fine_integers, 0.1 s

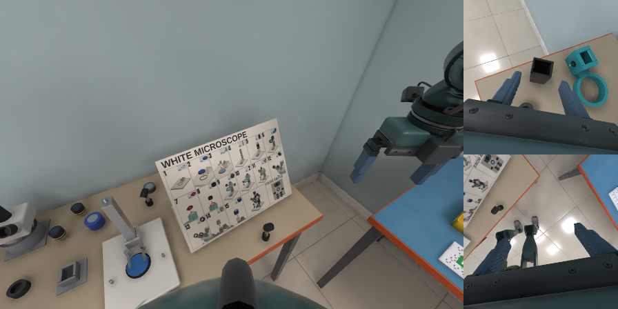R 369 -297 330, 0 1 -100, 0 -100 -1, 110. L 44 712 118, 3 64 -77, 100 -6 -1, 66. Base. Camera 114 2 608, 75 2 -66, 2 -100 0
36924,-29694,33033,-31348,-4,-26,11000,4425,71225,11789,-18781,-17587,-6679,6580,0,0,0

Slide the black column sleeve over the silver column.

36882,-29718,33005,-31349,-3,-23,11000,4589,72729,10090,-18785,-17592,-6700,5881,1,-2,0
